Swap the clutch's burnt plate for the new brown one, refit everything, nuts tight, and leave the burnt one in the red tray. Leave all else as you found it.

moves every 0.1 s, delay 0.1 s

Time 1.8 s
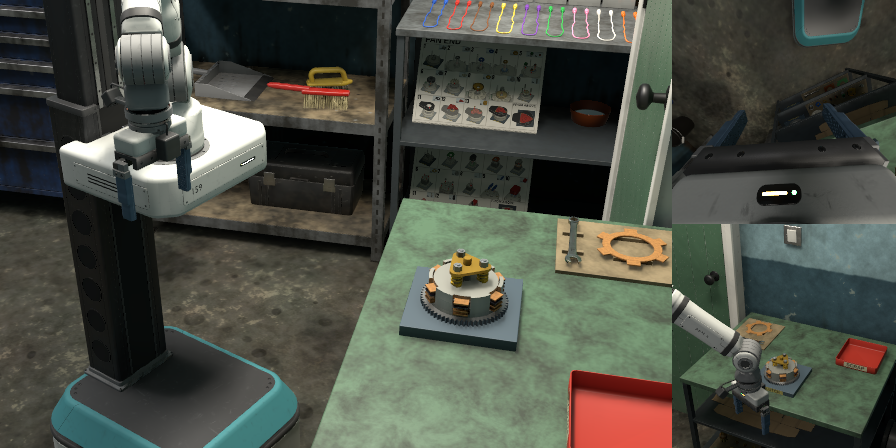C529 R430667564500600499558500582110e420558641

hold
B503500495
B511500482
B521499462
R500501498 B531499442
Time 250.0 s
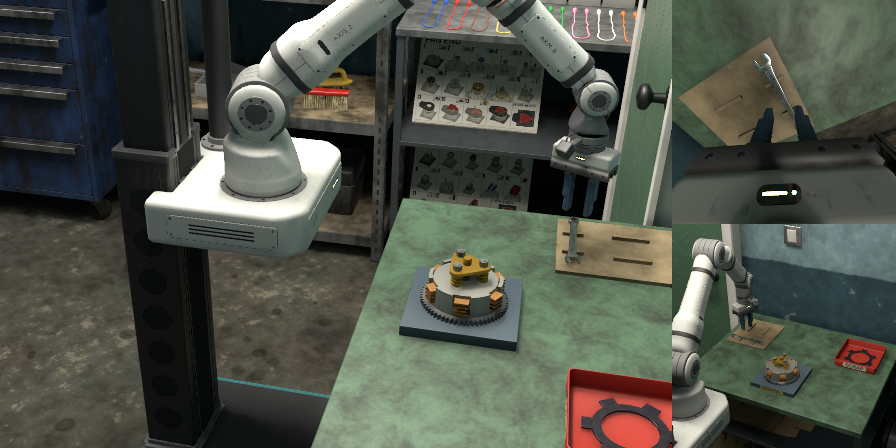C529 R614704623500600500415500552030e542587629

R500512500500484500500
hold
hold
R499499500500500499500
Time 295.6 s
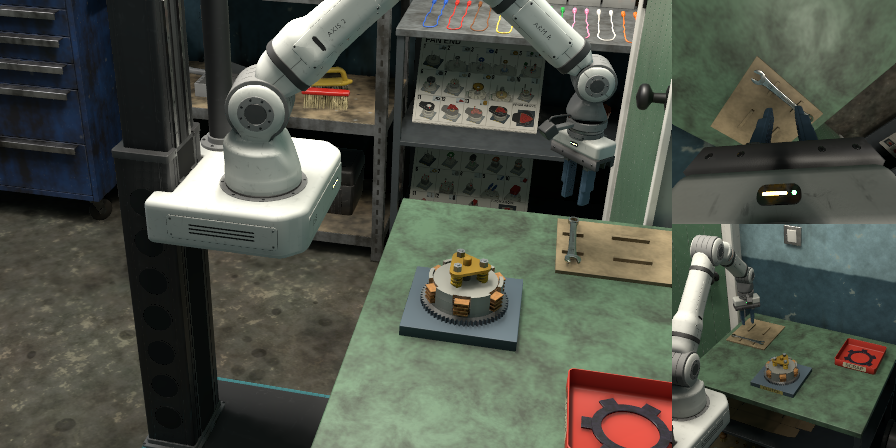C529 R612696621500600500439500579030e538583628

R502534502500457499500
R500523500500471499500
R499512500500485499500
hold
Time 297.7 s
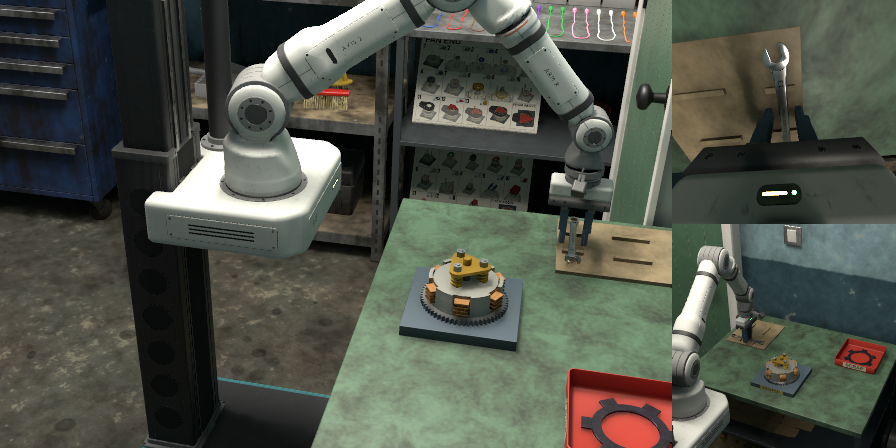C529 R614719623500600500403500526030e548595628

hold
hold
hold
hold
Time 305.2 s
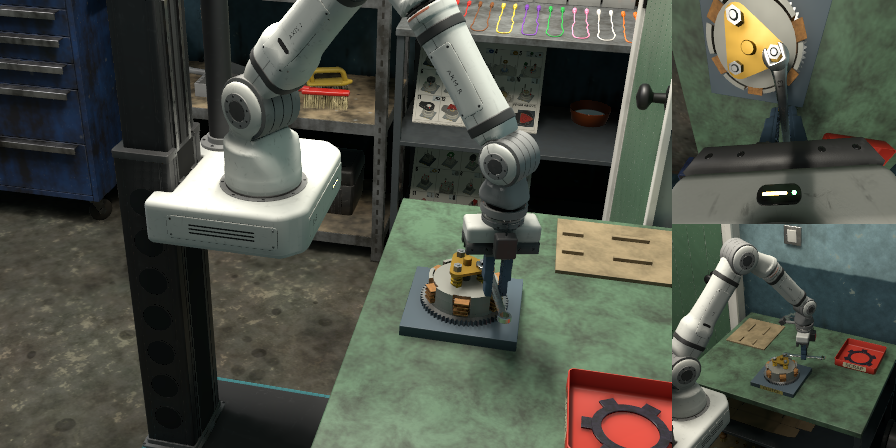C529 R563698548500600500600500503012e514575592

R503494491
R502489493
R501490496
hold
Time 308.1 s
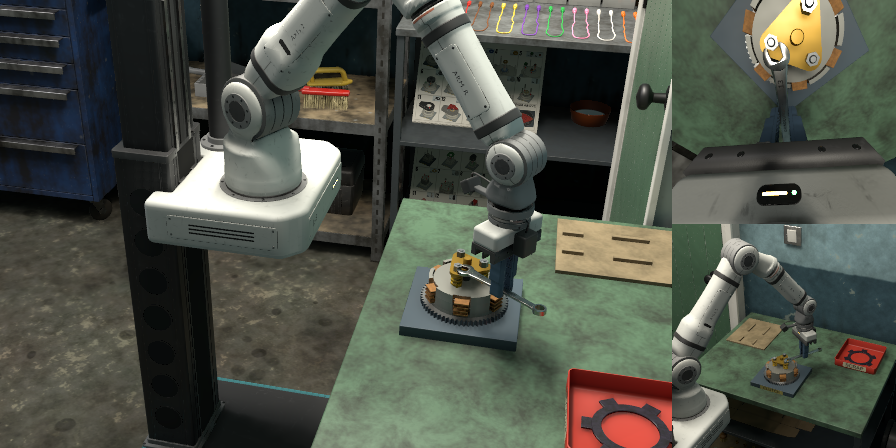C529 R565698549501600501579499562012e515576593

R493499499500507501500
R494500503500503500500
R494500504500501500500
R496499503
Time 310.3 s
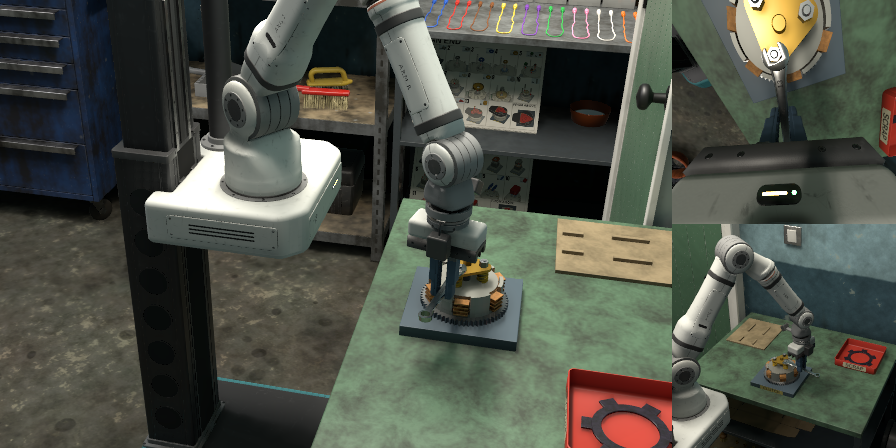C529 R541699548500600500586499450013e503569593

R488499508501519500500
R490499507501515500500
R492499507501513501500
R494499505501508501500
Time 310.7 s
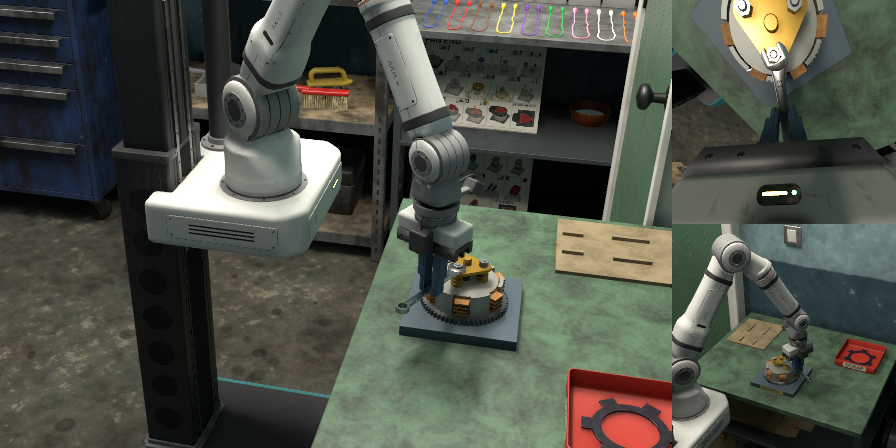C529 R538699550501600499572499431013e500567595

hold
hold
R496499504501505501500
R494499505501508501500
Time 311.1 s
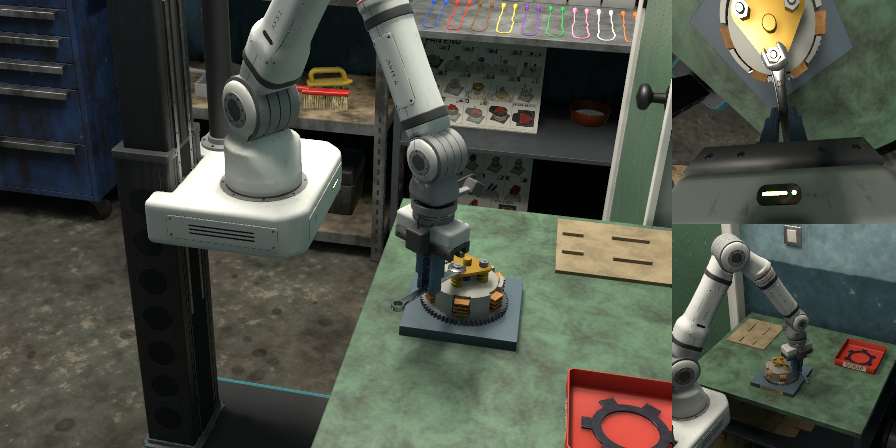C529 R537699551501600500569499427013e500567595

hold
hold
hold
R496499504501505501500
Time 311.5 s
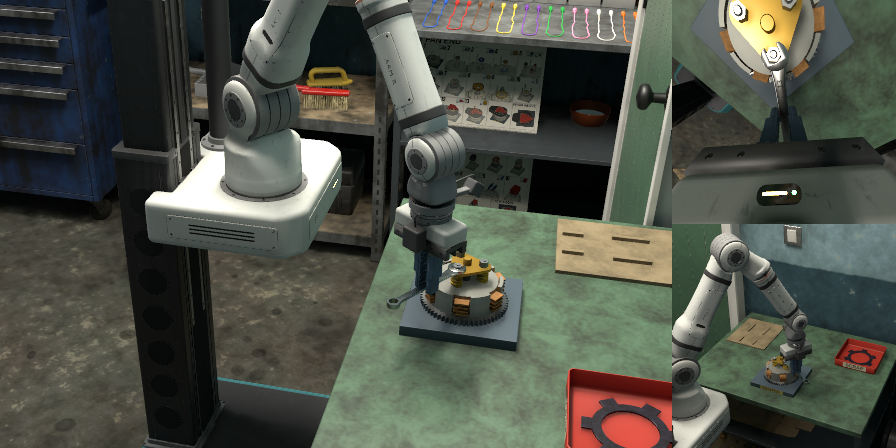C529 R536699552501600500565499424013e499567595

R495499505501508501500
R495499505
hold
hold
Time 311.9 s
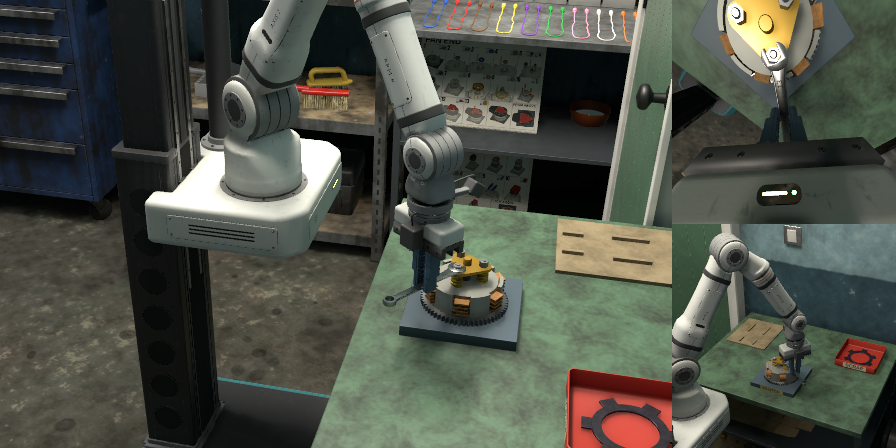C529 R535699553500600500560500420013e499566596

R496499504501504500500
R495499505501506500500
hold
R497499503501503501500
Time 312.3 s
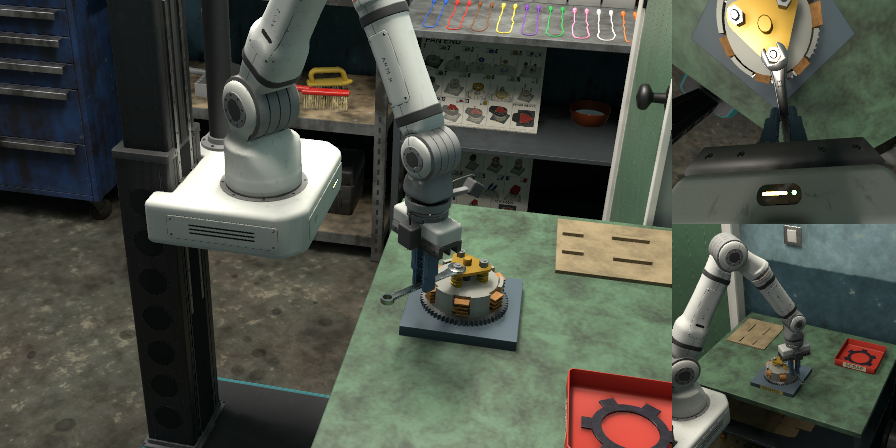C529 R535699553501600499557499418013e499566596

hold
hold
R496499504501504501500
R496499505501506501500
R496499505
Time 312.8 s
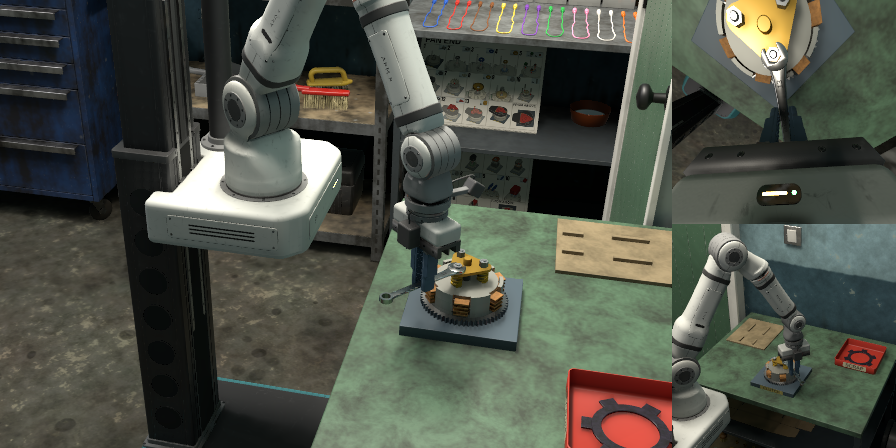C529 R535699554501600499555499416013e498566596

hold
R497499503
hold
R497499503501502501500
R496499504501504501500
R496499505501506500500
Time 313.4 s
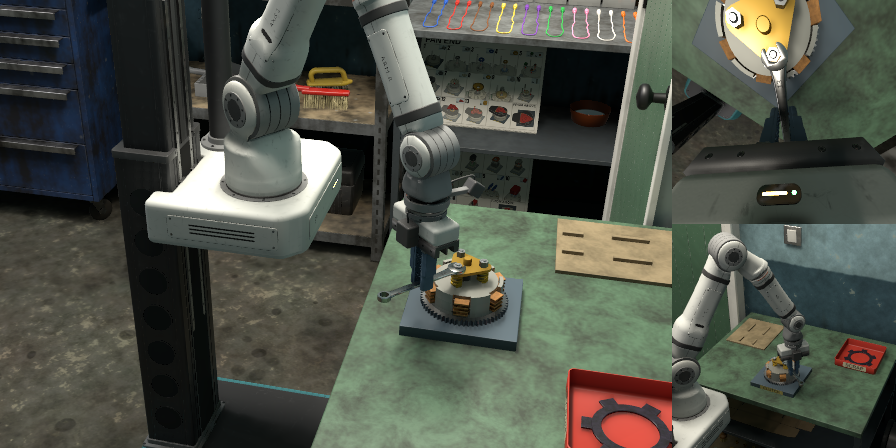C529 R534698554500600499553499415013e498566597

R496499505
hold
R497499504501502501500
hold
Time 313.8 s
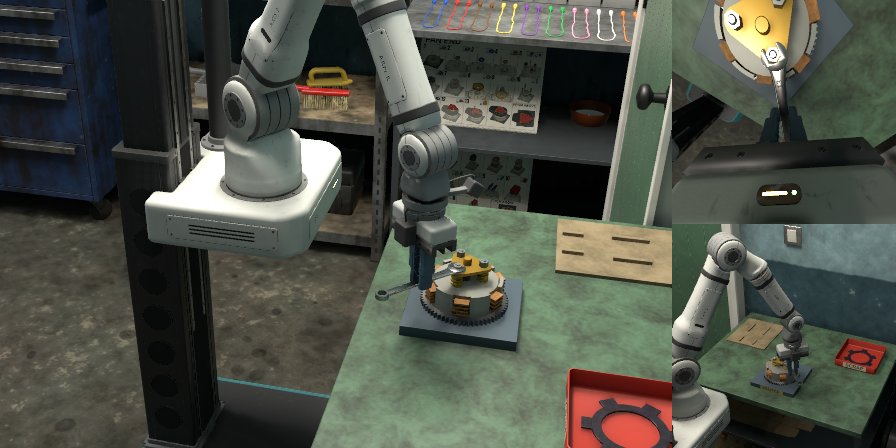C529 R534698554501600499549499413013e498565597

hold
R496499505501504501500
R496499506501506501500
hold
R496499505502504501500
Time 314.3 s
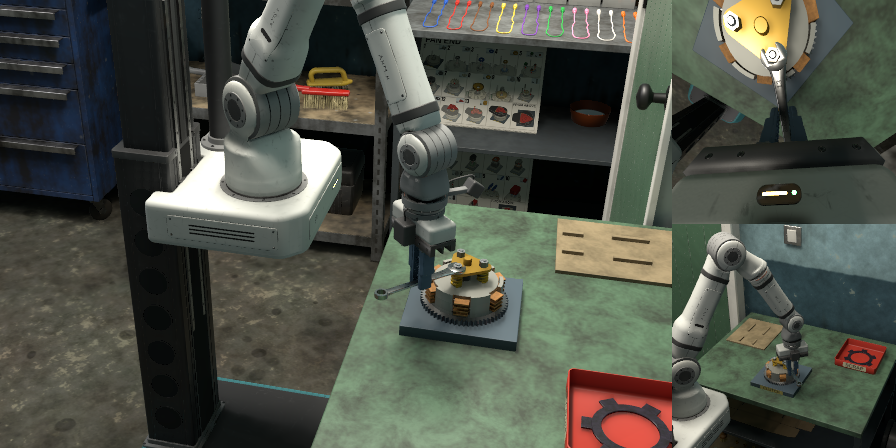C529 R534698555501600499547498412013e498565598

hold
hold
R498499502501496501500
R499499499501492501500
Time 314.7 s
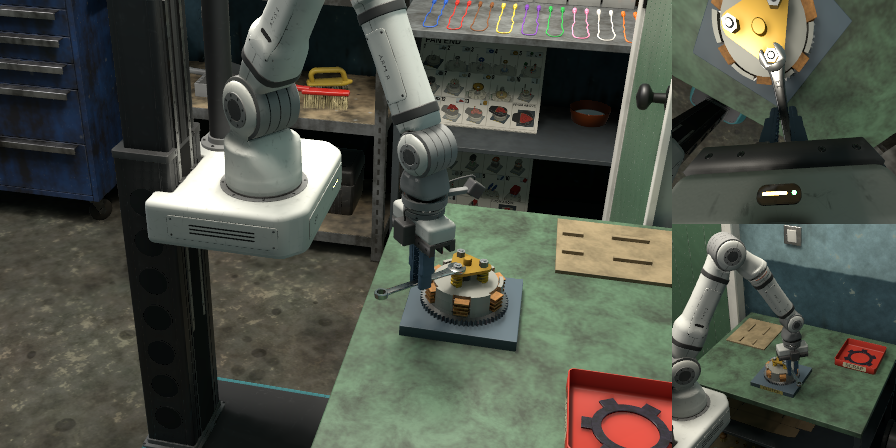C529 R534698555501600499545499411013e498565597

R498499497501493501500
R496500495
R494500493
R493499492
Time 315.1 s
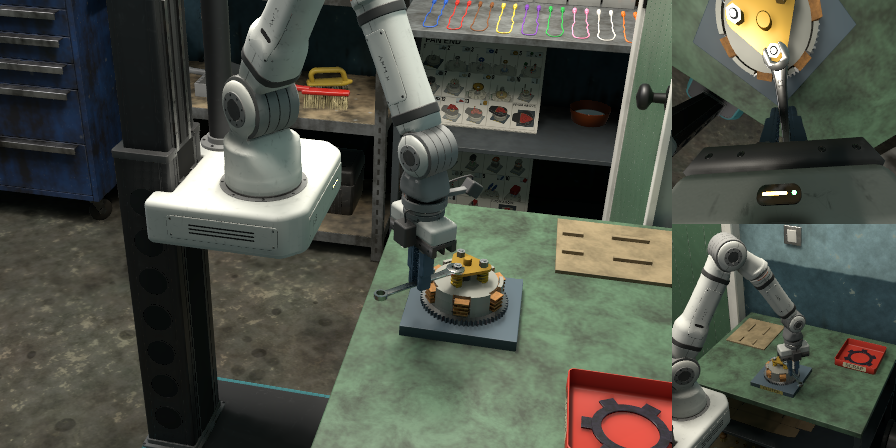C529 R533698553500600500552500415012e498566596

R493494493
R495489495
R498490497
hold
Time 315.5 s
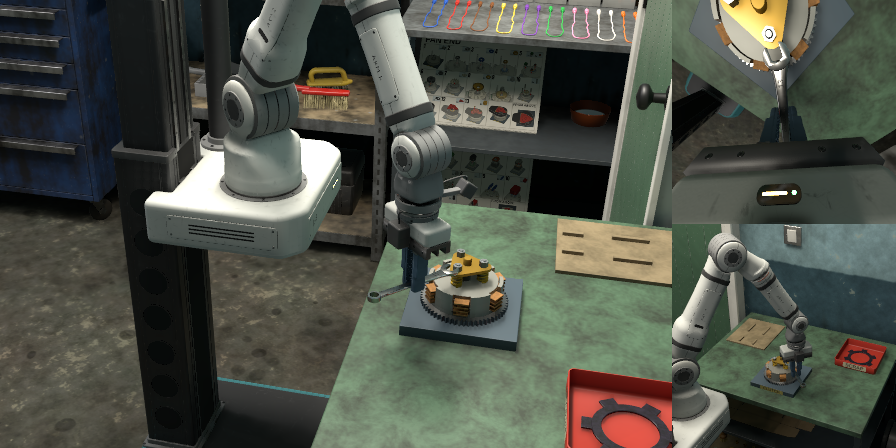C529 R531696551500600500553500415012e496565596

hold
R500500500
R500499501500499500500
R502493503500492500500
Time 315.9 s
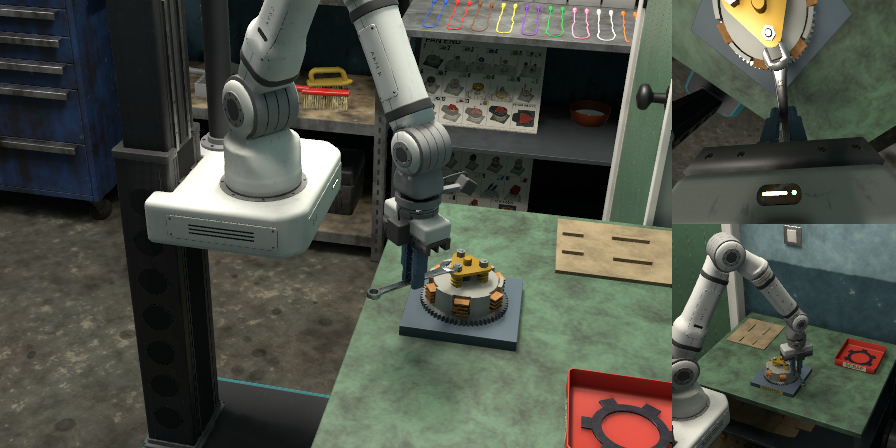C529 R530695550500600500553500415012e495565597

R508487507500482500500
R521489519500469500500
R535494531500458500500
R545498539501452500500
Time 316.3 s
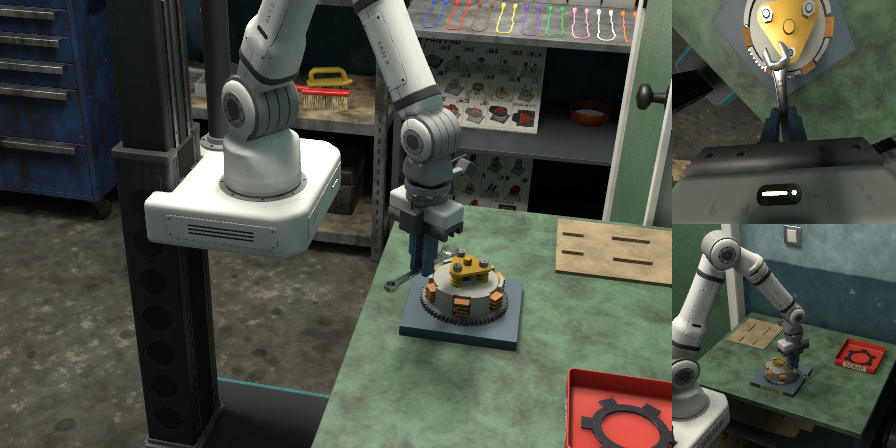C529 R536692556500600500577500436012e495563600

R548499541501450499500
R548500541501449499500
R547500542501449499500
R547500543501449500500
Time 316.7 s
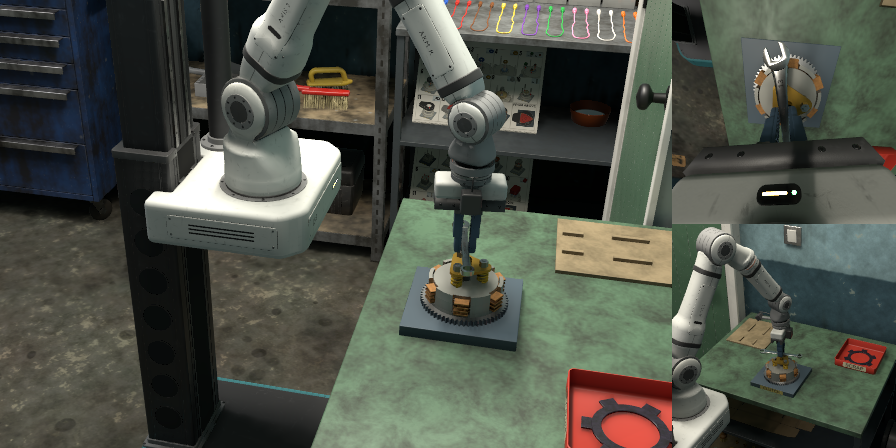C529 R555691572500600500600500502012e504564607

R548500542501449500500
R549500542501448499500
R548500542501449499500
R548500542500449499500
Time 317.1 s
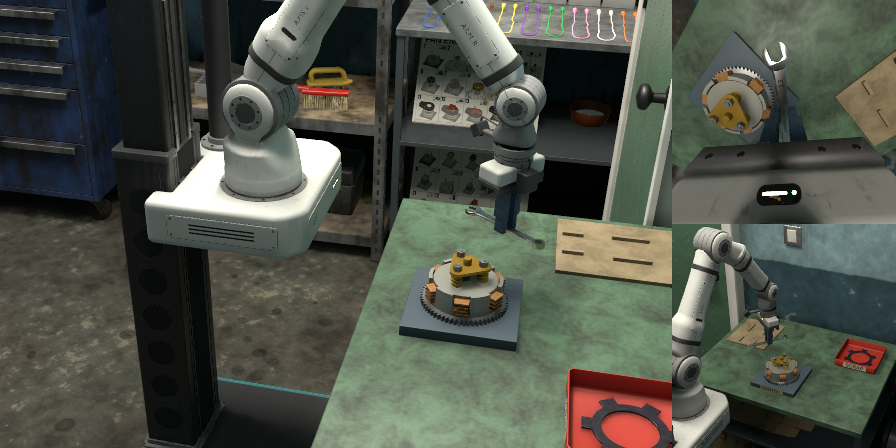C529 R575691589500600500573500568012e514567614

R548500542500449499500
R548500542501449500500
R548500541501449500500
R547502541501448500500
